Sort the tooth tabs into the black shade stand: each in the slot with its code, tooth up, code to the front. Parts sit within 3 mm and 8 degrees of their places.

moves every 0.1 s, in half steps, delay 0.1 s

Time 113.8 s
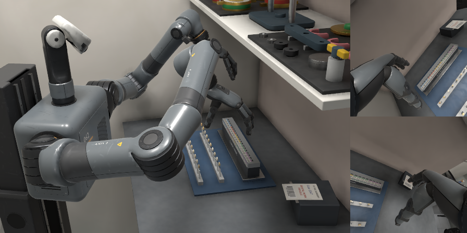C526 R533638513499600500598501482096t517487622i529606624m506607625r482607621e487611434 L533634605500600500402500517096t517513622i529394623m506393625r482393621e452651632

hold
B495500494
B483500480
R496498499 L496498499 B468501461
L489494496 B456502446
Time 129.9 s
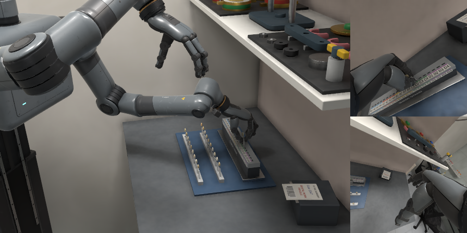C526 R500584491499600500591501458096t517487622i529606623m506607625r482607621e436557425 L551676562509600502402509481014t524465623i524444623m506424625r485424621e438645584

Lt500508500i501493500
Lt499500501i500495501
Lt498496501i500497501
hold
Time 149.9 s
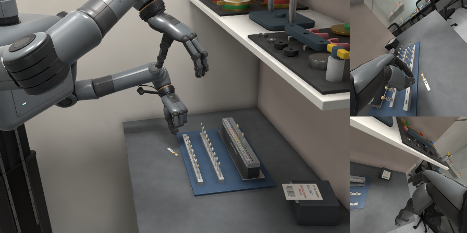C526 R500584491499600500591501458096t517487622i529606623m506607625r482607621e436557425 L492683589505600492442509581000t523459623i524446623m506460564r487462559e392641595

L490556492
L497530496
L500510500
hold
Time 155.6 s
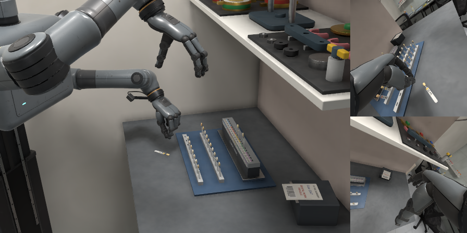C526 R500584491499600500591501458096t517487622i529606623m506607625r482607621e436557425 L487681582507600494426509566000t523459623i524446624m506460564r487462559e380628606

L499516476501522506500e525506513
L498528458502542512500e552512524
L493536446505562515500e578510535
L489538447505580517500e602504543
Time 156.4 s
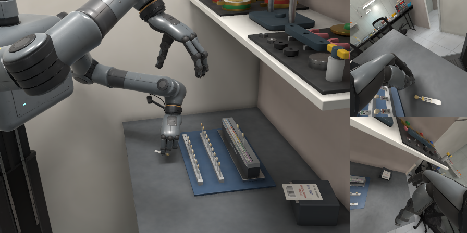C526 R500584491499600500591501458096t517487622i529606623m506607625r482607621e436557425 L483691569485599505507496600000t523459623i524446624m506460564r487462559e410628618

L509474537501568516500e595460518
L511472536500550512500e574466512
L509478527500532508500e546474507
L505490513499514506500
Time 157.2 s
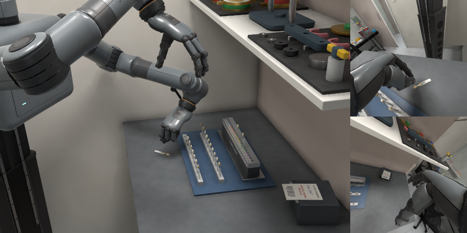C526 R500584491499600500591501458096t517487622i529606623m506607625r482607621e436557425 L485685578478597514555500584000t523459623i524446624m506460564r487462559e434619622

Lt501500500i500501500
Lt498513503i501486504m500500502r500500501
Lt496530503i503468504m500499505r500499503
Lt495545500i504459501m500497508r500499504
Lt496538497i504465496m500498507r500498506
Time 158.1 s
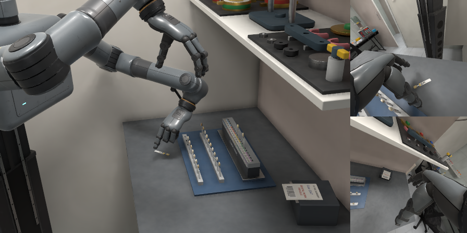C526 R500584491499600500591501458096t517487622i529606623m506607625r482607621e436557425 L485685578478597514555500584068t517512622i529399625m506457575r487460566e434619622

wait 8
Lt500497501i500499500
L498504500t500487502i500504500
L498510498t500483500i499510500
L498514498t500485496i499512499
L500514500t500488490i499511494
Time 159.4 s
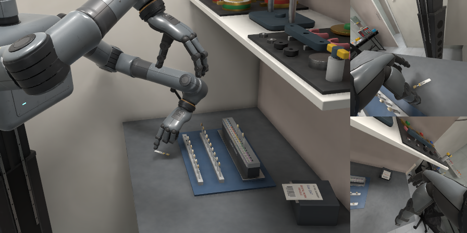C526 R500584491499600500591501458096t517487622i529606623m506607625r482607621e436557425 L485686578478597514555500584055t517501624i528404625m506456575r487460566e433619622

L500512500500502500500t500488486i499512487
L498512500t500489489i499511486
L498514500t500490494i499510491
L498514500t500491498i499510496
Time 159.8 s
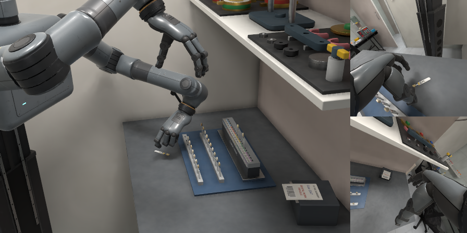C526 R500584491499600500591501458096t517487622i529606623m506607625r482607621e436557425 L485689578478597514555500583029t517484610i527421613m506456575r487460566e434620621

L500512500t500495499i499509499
L500512500
L500512500i500505500
L500512500
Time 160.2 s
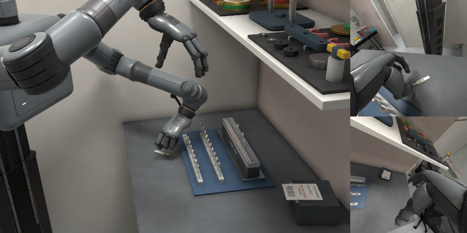C526 R500584491499600500591501458096t517487622i529606623m506607625r482607621e436557425 L484692578478597514555500583016t517477608i526432609m506456575r487460566e434621621

L500514498500502500500t500498500
L498514498t500496500
L498512500t500499500i500501500
L500512500t500497499i500504498m500500498r500499499
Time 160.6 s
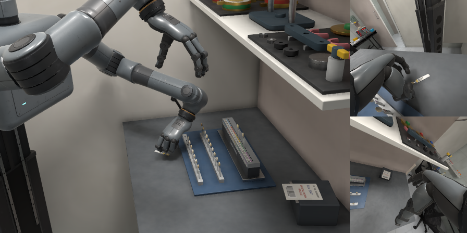C526 R500584491499600500591501458096t517487622i529606623m506607625r482607621e436557425 L484695578478597514556500583012t517475608i526435609m506456575r487460566e434622620

Lt500501500i500500499m500499500r500499500
Lt500498500i500498500r500500501
Lm500500501
Lt500499500i500499501
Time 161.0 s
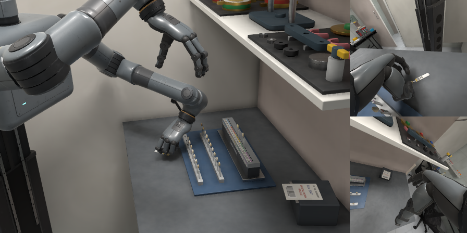C526 R500584491499600500591501458096t517487622i529606623m506607625r482607621e436557425 L484696578478597514556500583011t518473607i526436608m506456575r487460567e435623619

hold
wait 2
L500506502504490499500
L500514502506482499500
L500516502506478501500
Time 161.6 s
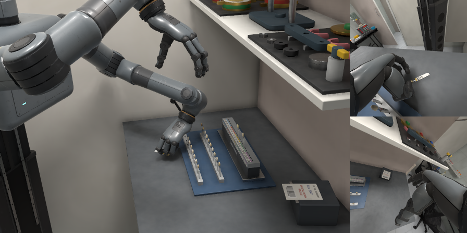C526 R500584491499600500591501458096t517487622i529606623m506607625r482607621e436557425 L485697578478596515552498585010t518472607i526435609m506456575r487460567e434623619

L500514500506478501500
L500508500506486499500
hold
L500500500500500500500
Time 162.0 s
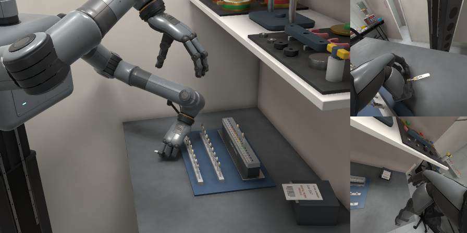C526 R500584491499600500591501458096t517487622i529606623m506607625r482607621e436557425 L485700578476596517541494591010t518472607i526435609m506456575r487460567e432624619

hold
hold
L500502500
hold
L500504498
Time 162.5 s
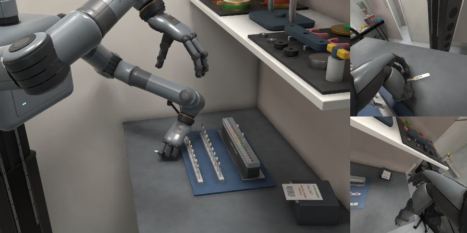C526 R500584491499600500591501458096t517487622i529606623m506607625r482607621e436557425 L485700578476596516541495591010t518472607i526435609m506456575r487460567e432624619

L500504498
L500504500
L500504500
L500504500
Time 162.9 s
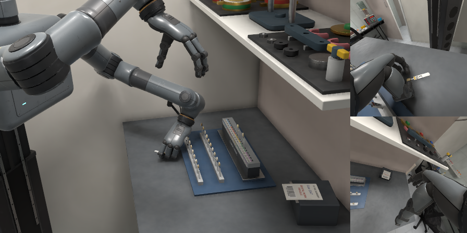C526 R500584491499600500591501458096t517487622i529606623m506607625r482607621e436557425 L485701578476596516541495591010t518472607i526435609m506456575r487460567e432624619

L500504500
L500504500
L500504500
L500504500
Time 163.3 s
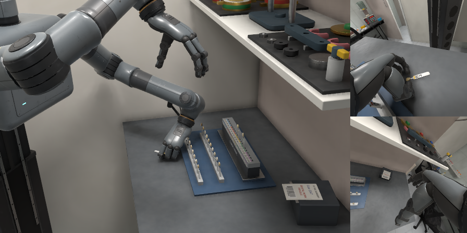C526 R500584491499600500591501458096t517487622i529606623m506607625r482607621e436557425 L485702578476596516541495591010t518472607i526435609m506456575r487460567e432625618

L500500500
hold
hold
hold
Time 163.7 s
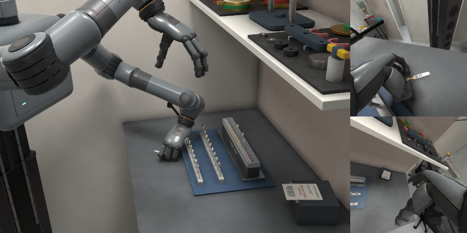C526 R500584491499600500591501458096t517487622i529606623m506607625r482607621e436557425 L485702578476596516541495591010t518472607i526435609m506456575r487460567e432625618

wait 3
Lt500495500i500505500
L498500500
Li500505500
Li500505500
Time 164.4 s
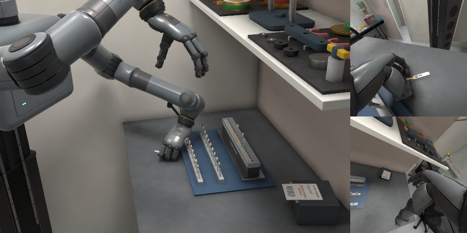C526 R500584491499600500591501458096t517487622i529606623m506607625r482607621e436557425 L484702578476596516541495591004t518468607i525440609m506456575r487460567e432625618

Li500505500
L500502500t500498500i500505500
Lt500497500i500505500
Lt500496501i500505500
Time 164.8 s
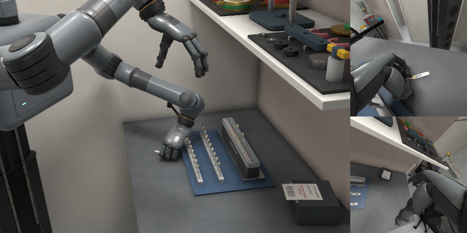C526 R500584491499600500591501458096t517487622i529606623m506607625r482607621e436557425 L484702578476596516541495591000t518467607i525446609m506456575r487460567e432625618

hold
Lt499500500i500501499
Lt500498498i500503497m500500498r500500498
L500502498m500500497r500500497
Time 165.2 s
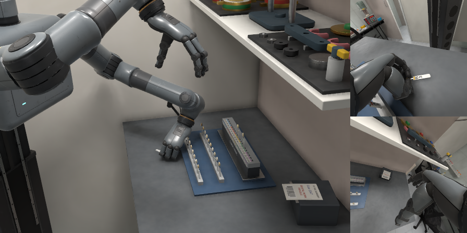C526 R500584491499600500591501458096t517487622i529606623m506607625r482607621e436557425 L484702578476596516541495591000t518465607i524448609m506456575r487460567e432624618

Lt500496499i499504498m500500497r500500497
Lt500497500i500503499m500500497r500500497
Lt500498500i500502499m500500497r500500497
Lm500500497
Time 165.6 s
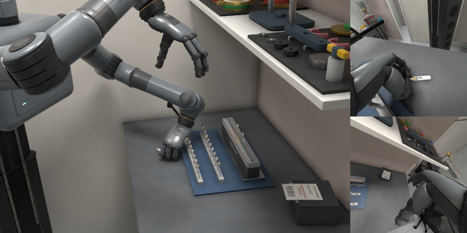C526 R500584491499600500591501458096t517487622i529606623m506607625r482607621e436557425 L484702578476596516541495591000t517465607i524448609m506456571r487460563e432625618

Lr500499498
hold
hold
L500496500
L500488500i500503498
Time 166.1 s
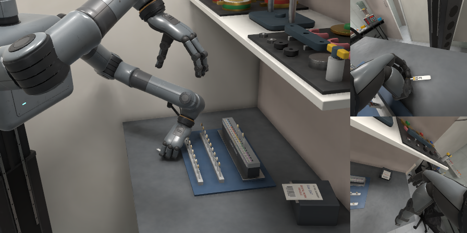C526 R500584491499600500591501458096t517487622i529606623m506607625r482607621e436557425 L484702578476596516541495591000t517465607i524448609m506456569r487459561e432625618

L500482500
L498482500
L498482500
L500480500
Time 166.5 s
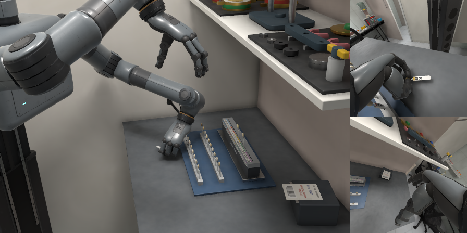C526 R500584491499600500591501458096t517487622i529606623m506607625r482607621e436557425 L484698578476596516541495591000t517465607i524448609m506456569r487459561e432623619

L500476500
L498470500
L500464500
L500458500
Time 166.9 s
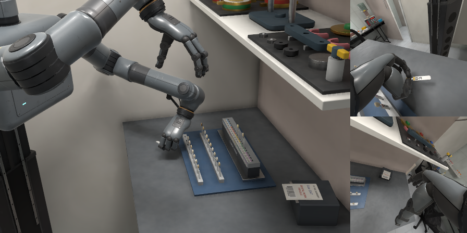C526 R500584491499600500591501458096t517487622i529606623m506607625r482607621e436557425 L484692578476596516541495591000t517465607i524448609m506456569r487459561e431622621

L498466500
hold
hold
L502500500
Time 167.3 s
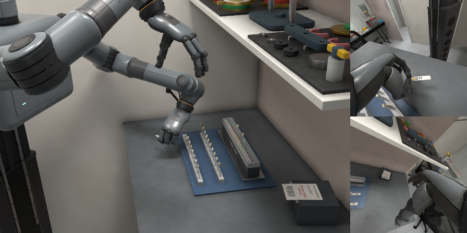C526 R500584491499600500591501458096t517487622i529606623m506607625r482607621e436557425 L484687578476596516541495591000t517465607i524448609m506456569r487459561e430619623

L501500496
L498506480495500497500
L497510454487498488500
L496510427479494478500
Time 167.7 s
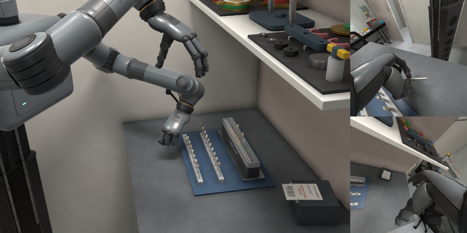C526 R500584491499600500591501458096t517487622i529606623m506607625r482607621e436557425 L484688575478597514541496591000t517464607i524450608m506456569r487459561e430620622

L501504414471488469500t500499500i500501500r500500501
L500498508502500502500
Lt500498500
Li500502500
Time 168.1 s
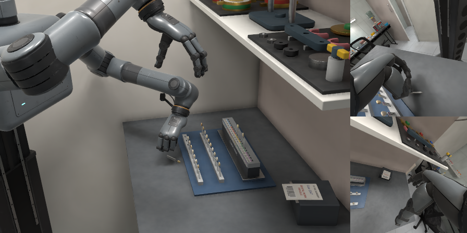C526 R499584491499600500591501458096t517487622i529606623m506607625r482607621e436557425 L484688569485598508539498592000t517463607i524451608m506456568r487459561e426623621

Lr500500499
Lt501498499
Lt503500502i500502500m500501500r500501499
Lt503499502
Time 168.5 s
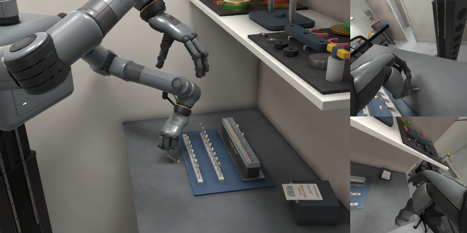C526 R500585491499600500591501458096t517487622i529606623m506607625r482607621e436557425 L484689570483598508539499592000t517463607i524451609m506456568r487459561e427622622

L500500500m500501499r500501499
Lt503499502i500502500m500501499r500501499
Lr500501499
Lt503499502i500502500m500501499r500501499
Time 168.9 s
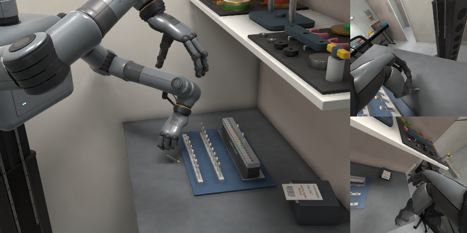C526 R500584491499600500591501458096t517487622i529606623m506607625r482607621e436557425 L484689570483598508539499592000t520464611i524451610m506457568r487460560e428622622

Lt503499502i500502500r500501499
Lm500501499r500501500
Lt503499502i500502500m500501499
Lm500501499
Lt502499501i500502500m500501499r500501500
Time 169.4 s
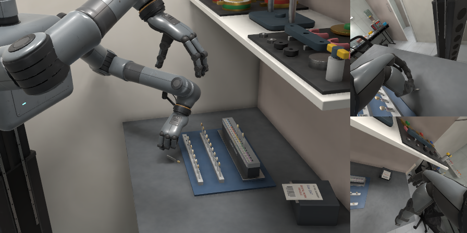C526 R500584491499600500591501458096t517487622i529606623m506607625r482607621e436557425 L484688570483598508539499592000t522464614i524451612m506459566r487462559e428622622

Lt501499501m500501499
Lt501499501i500502500
Lm500500499
Lt500501502i500497503
Lt499509505i502481511m500499502r500500501
Lt496531509i503464514m500499505r500499504
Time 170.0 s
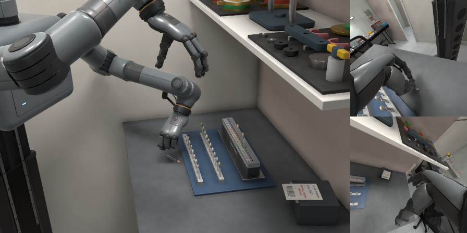C526 R500584491499600500591501458096t517487622i529606623m506607625r482607621e436557425 L484689570483598508539499592000t523465616i524450614m506460565r487462559e428622622

Lt494540505i504453506m500498508r500498506
Lt495535500i503466499m500498507r500498506
Lt497520497i502481496m500498505r500498504
Lt499509498
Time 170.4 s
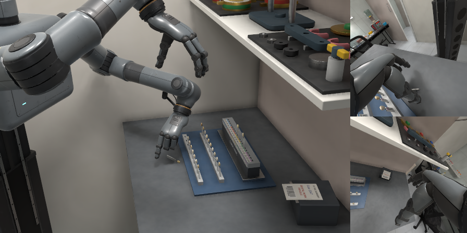C526 R500584491499600500591501458096t517487622i529606623m506607625r482607621e436557425 L484689570483598508539499592063t517508623i529399625m506457573r487461565e428622622

Lm500499501
Lt504498501m500502500r500501500
Lt504501500i500499500m500500498r500500498
Lt503492502i500504501m500500498r500500498
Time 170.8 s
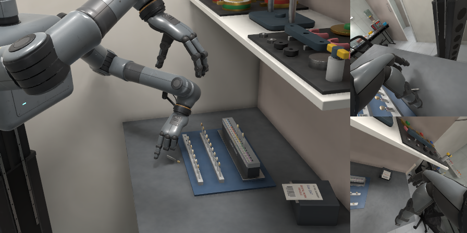C526 R500584491499600500591501458096t517487622i529606623m506607625r482607621e436557425 L484689570483598508539499592069t519511623i529395624m506458575r487460567e428622622

Lt499492502m500500498r500500498
Lt498491502i499504501m500500498r500500498
Lt499491502i500504501
Lt500492501i499504501m500500498
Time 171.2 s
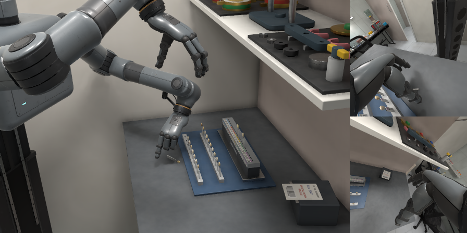C526 R500584491499600500591501458096t517487622i529606623m506607625r482607621e436557425 L484689570483598508539499592056t519503625i528404626m506457572r487460564e428622622

Lt501492501i500504501m500500498r500501499
Lt501492501i500504501m500500498
Lt501493501i500504501m500500498r500501499
Lt501493501i500504501r500501499
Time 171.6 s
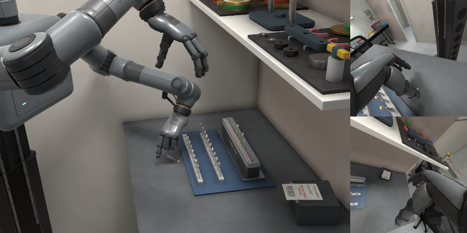C526 R500584491499600500591501458096t517487622i529606623m506607625r482607621e436557425 L484689570483598508539499592043t520493626i527410628m506457569r487461563e428622622

Lt501493500i500504500m500501499
Lt501493500i500504500m500501499r500501499
L500500500500502500500t501494500i500504500m500501499r500500499
L502500500498508498500t501494500i500504500m500501499r500500499
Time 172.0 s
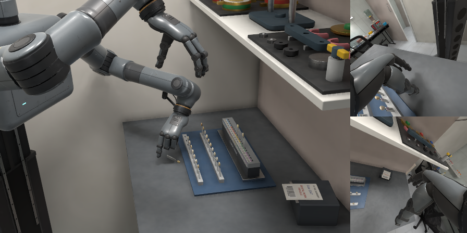C526 R500584491499600500591501458096t517487622i529606623m506607625r482607621e436557425 L484689570483598508539499592031t521484627i527415628m506458568r487462561e428622622

L506502499495516497500i500504500m500501499r500500499
L512504498493524495500t500497500i499504500m500501499
L518506496493530495500t500498500i500504500m500501499r500501499
L522508496493532493500t500498500i500504500m500500499
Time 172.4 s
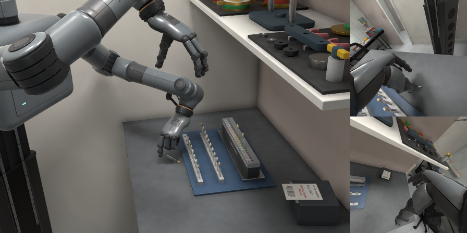C526 R500584491499600500591501458096t517487622i529606623m506607625r482607621e436557425 L486689569487599506552501586023t522479627i526420628m506459567r487462560e430622621

L522508496491532494500i500504500m500500498
L516506497491528494500i500504500
L510502498493522495500i500504500m500501499
L504500499497514496500i500504500
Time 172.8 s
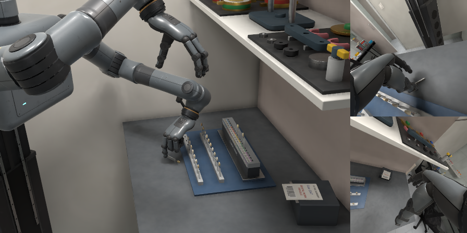C526 R500584491499600500591501458096t517487622i529606623m506607625r482607621e436557425 L491691568492600502570504572019t522478627i526425628m506459565r487463560e437623618

Li500504500
L500500500i500504500
Li500504500
Li500502500
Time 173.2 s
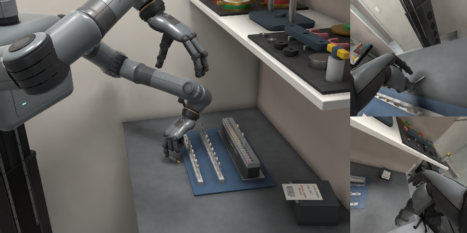C526 R500584491499600500591501458096t517487622i529606623m506607625r482607621e436557425 L491691568494600502573504569016t522477627i525430628m506460565r487463560e438623618

Li500499500
L500500500t500499500
Li500499500
Li500501500
hold
Lt501493498i500503499
L500504500t501491497
L500510500500498500500i500503499
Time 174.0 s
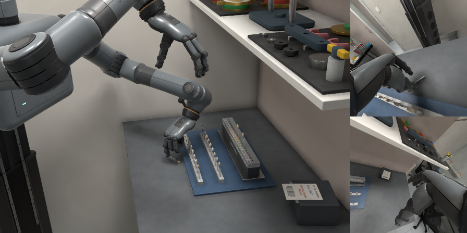C526 R500584491499600500591501458096t517487622i529606623m506607625r482607621e436557425 L491691568494600502572503569009t523472626i525433627m506460565r487463560e438623618

L500514500500496500500i500504499
L500514500i500504499
L500510500i500503498
L500506500i500502498
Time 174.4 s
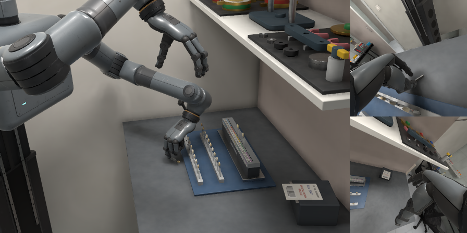C526 R500584491499600500591501458096t517487622i529606623m506607625r482607621e436557425 L491694568493600502571504570002t523467624i525437626m506460565r487463560e438624617

Li500502499
hold
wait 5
L500502500
L500506500
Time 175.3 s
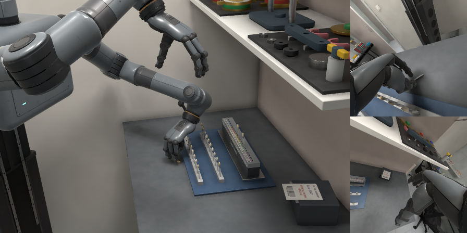C526 R500584491499600500591501458096t517487622i529606623m506607625r482607621e436557425 L491694568493600502571504570001t523467624i525440625m506460565r487463560e438624617

L500510498500500498500
L500510498
L500508500
L500506500
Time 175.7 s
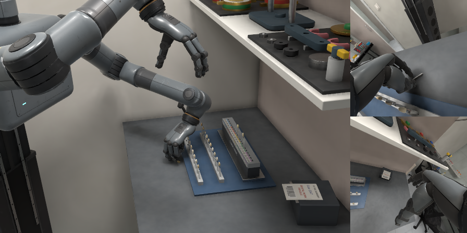C526 R500584491499600500591501458096t517487622i529606623m506607625r482607621e436557425 L491697568494600502571503570001t523467624i525440625m506460565r487463560e438625616

L500506500
hold
L500500500t500501501
hold
Lt500502501
hold
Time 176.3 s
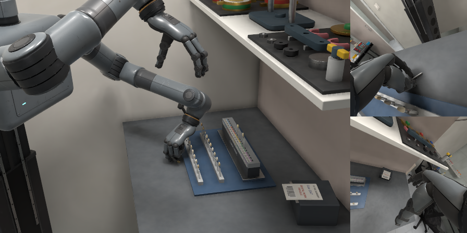C526 R500584491499600500591501458096t517487622i529606623m506607625r482607621e436557425 L491697568494600502571503570001t523467624i525440625m506460565r487463560e438625616

Lt499503501
hold
Lt499501500i499505500
Lt500491499
Lt500484497
Lt501481496
Lt501484495
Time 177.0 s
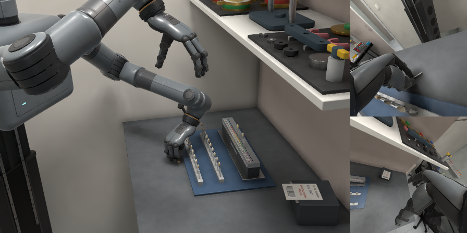C526 R500584491499600500591501458096t517487622i529606623m506607625r482607621e436557425 L491697568494600502571503570000t523460624i524444625m506460565r487463560e438625616

Lt501489495i499505498
Lt501497498i499509497
Lt501505499
Lt502509500
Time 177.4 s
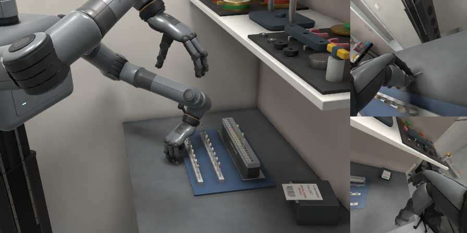C526 R500584491499600500591501458096t517487622i529606623m506607625r482607621e436557425 L491697568494600502571503570000t523454622i525440626m506460565r487463560e438625616

Lt502511500
hold
Lt499495501
Lt498492501
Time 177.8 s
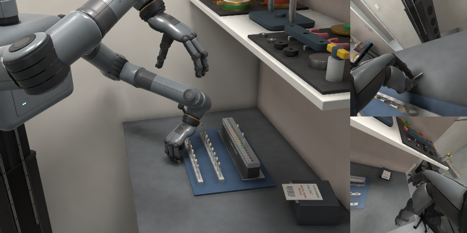C526 R500584491499600500591501458096t517487622i529606623m506607625r482607621e436557425 L491697568494600501571503570000t525467623i524449623m506460565r487463560e438625616

Lt498491501
Lt499488498i500501499
Lt500483494i500500499
Lt501482492
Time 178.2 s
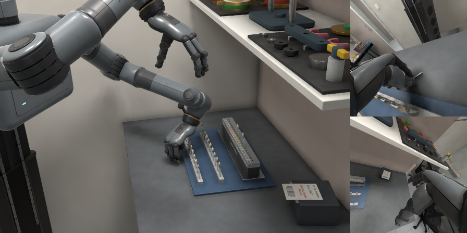C526 R500584491499600500591501458096t517487622i529606623m506607625r482607621e436557425 L491697568494600502571503570000t523461625i524446624m506460565r487463560e438625616

Lt502487492i500506497
Lt503491493i499513495
Lt503498495
Lt501503501
